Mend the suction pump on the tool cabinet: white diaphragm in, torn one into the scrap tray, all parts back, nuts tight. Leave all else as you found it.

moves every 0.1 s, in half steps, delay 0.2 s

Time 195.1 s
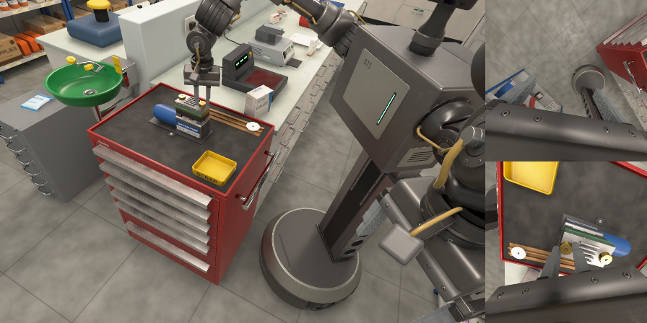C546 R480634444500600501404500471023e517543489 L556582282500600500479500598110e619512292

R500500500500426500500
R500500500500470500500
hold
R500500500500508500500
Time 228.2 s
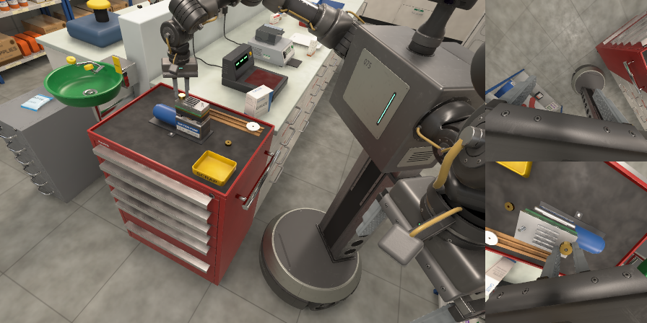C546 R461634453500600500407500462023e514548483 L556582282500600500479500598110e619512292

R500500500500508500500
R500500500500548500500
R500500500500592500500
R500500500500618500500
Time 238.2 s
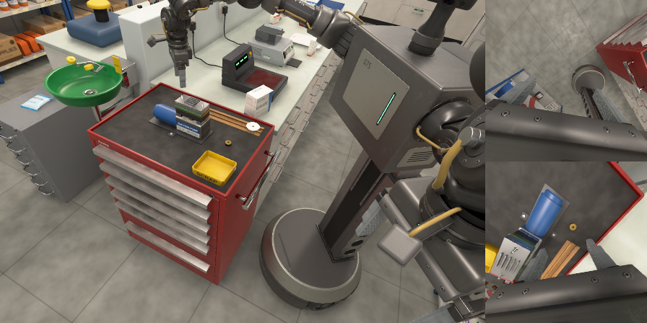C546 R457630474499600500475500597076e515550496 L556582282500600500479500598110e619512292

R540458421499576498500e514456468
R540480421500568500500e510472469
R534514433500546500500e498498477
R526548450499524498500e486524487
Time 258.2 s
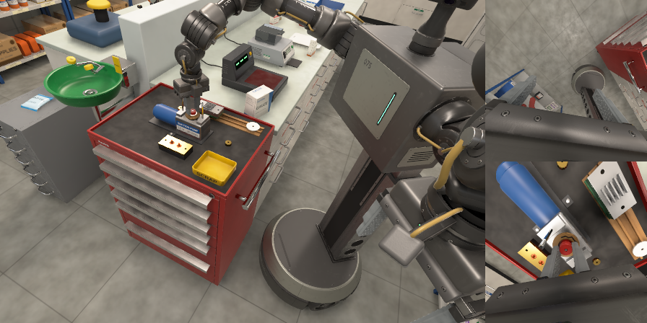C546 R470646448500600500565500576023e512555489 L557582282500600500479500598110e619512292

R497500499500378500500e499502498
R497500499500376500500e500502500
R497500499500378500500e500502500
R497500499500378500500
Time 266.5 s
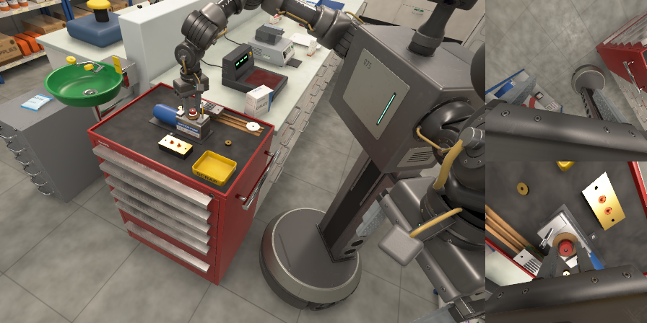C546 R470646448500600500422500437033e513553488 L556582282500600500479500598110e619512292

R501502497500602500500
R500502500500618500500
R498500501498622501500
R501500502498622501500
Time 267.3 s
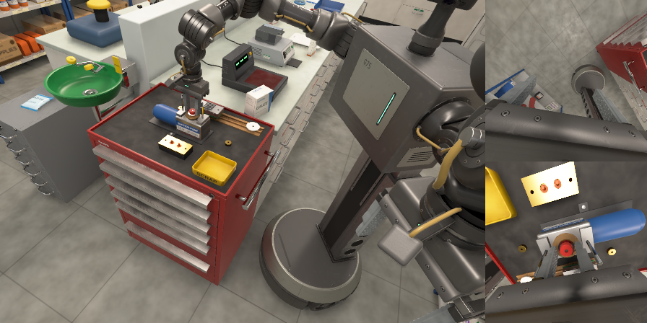C546 R470646448500600500424500565033e511559490 L556582282500600500479500598110e619512292

R500500500500624500500e500502500
R500500500500620500500e499498496
R501500502500620500500e500498500
R500498500500622500500e500498500
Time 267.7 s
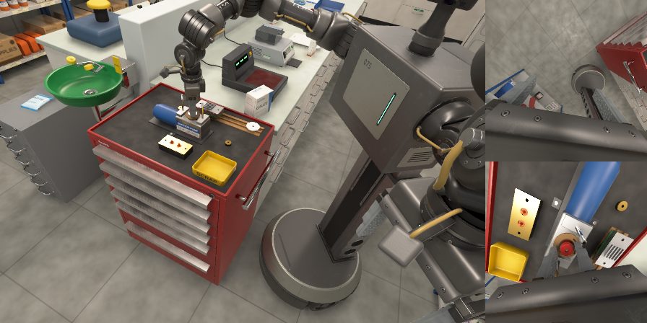C546 R470646448500600500500500600033e511559490 L556582282500600500479500598110e619512292

R500500500500622500500e500500500
R500500500500622500500e500502500
R500500500500622500500e502496499
R500500500500622500500
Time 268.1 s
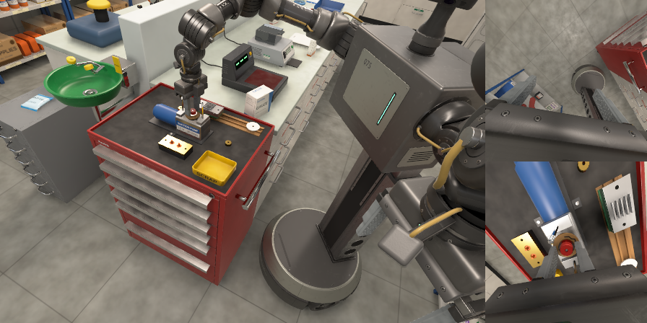C546 R470646448500600500569500572033e511559490 L556582282500600500479500598110e619512292

R500500500500622500500e500500500
R501500502500622500500e500498500
R500498500500622500500e502494499
R502500499500622500500e502496499
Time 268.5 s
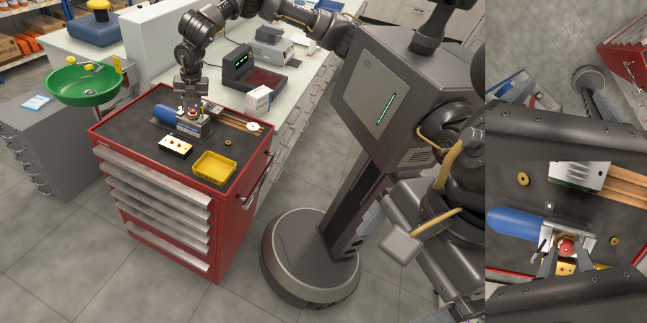C546 R470646448500600500598500482033e511559490 L556582282500600500479500598110e619512292

R500500500500620500500
R500500500500622500500e499504503
R501502502500602500466
R500498500500558500500e501498502
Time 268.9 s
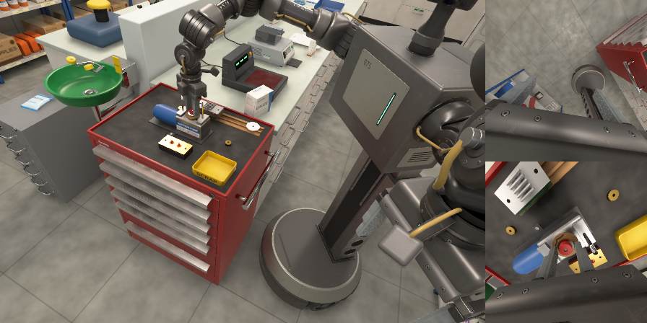C546 R470646448500600500550500413033e511560490 L556582282500600500479500598110e619512292

R500500500500520500500
hold
R500498500500482500500
R500498500500436500500
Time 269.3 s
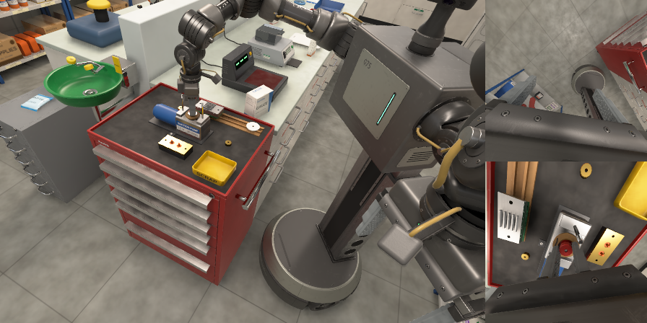C546 R470646448500600500515500401023e511560490 L556582282500600500479500598110e619512292

R500498500500396500500e505478494
R500498500500380500500
R500498500500378500500
R500498500500378500500
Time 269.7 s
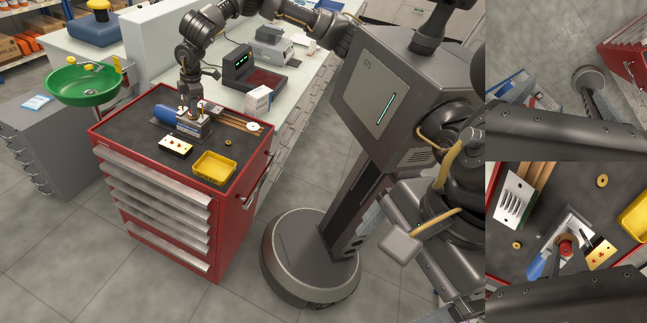C546 R470646448500600500561500421023e512556489 L556582282500600500479500598110e619512292

R500498500500380500500e501496497
R500498500500380500500
R500500500500378500500e499502498
R500500500500378500500e497506499
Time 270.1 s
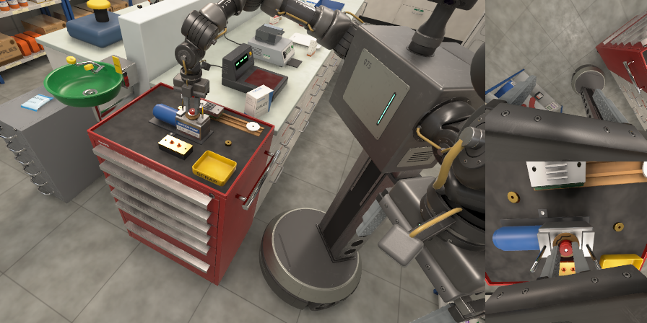C546 R470646448500600500599500484023e512554489 L556582282500600500479500598110e619512292

R499500498500378500500
R499500498502378499500e501500497
R499500498502378499500e499506498
R499500498500380500500
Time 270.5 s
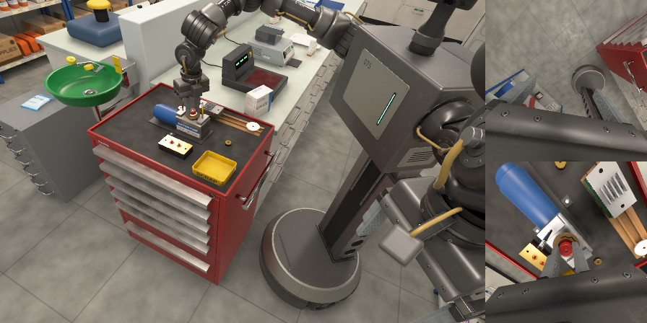C546 R470646448500600500567500574023e512554489 L556582282500600500479500598110e619512292

R499500498500378500500e499500498
R499500498500376500500
R499500498500378500500e499502498
R499500498500378500500e498506501
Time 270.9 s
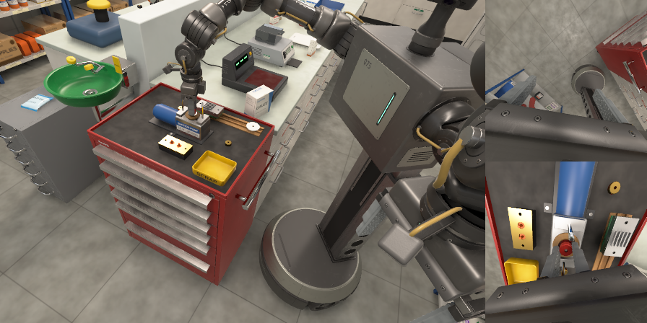C546 R470646448500600500487500599023e512554489 L556582282500600500479500598110e619512292

R499500498500378500500
R499500498500378500500e499500496
R499500498500378500500e498506501
R499500498500378500500
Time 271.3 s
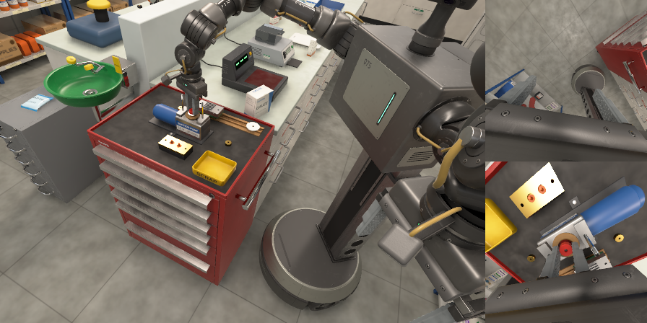C546 R470646448500600500422500563023e512554489 L556582282500600500479500598110e619512292

R499500498500378500500e500500500
R499500498500376500500
R499500498500394500510
R499500498500440500500
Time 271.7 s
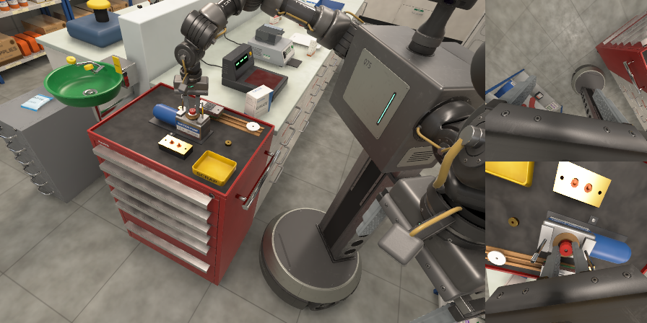C546 R470646448500600500402500481023e512554488 L556582282500600500479500598110e619512292

hold
hold
R501500502500518500500
R501500502500564500500
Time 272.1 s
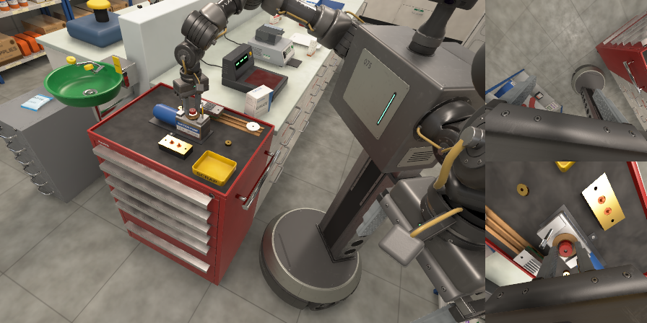C546 R470646448500600500422500437033e513553487 L556582282500600500479500598110e619512292

R501500502500602500500
R500500500500620500500
R500500500500620500500
R500502500500622500500
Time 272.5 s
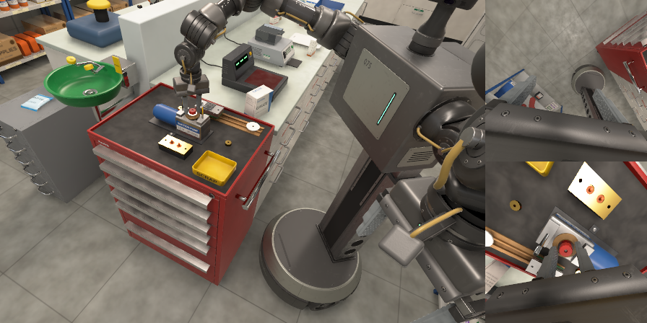C546 R470646448500600500404500472033e512555489 L557582282500600500479500598110e619512292

R500500500500622500500e498510504
R500500500500622500500e500500500
R500498500500622500500e501496497
R502500499500622500500e502496499
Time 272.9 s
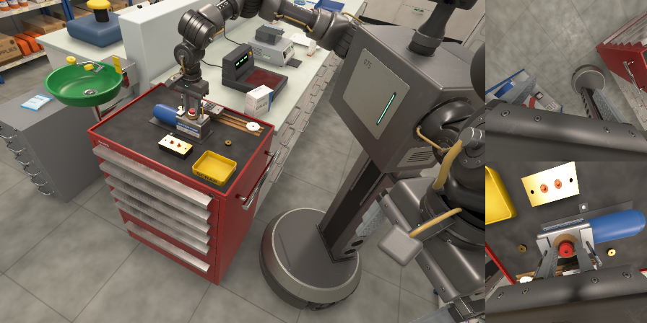C546 R470646448500600500423500564033e511559490 L556582282500600500479500598110e619512292

R500500500500622500500
R500500500500620500500e500500500
R501500502500622500500e500498500
R500498500500622500500e501496497
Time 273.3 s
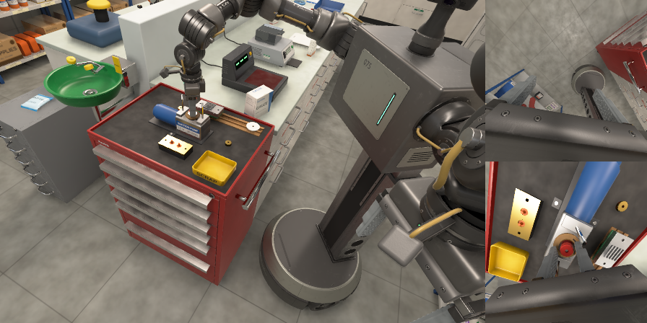C546 R470646448500600500500500600033e511560491 L556582282500600500479500598110e619512292

R501500502500622500500e499500498
R500500500500620500500e499502498
R500500500500620500500e501496497
R500500500500622500500
